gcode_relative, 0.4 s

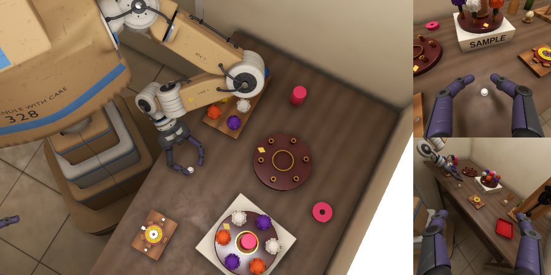R 361 -210 285, 29 83 -48, 95 -20 23, 126, tips 0 -74 146, 0 74 147. L 329 251 72, 77 10 -63, 13 -99 1, 29, tips 0 24 146, 0 -22 146. Base. Camera 608 156 1422, -24 12 -96, 46 89 0

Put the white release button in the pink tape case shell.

T2 G91 G1 X-8.7 Y-5.2 Z-16.0 A0.0 B0.0 C0.0 S29.9
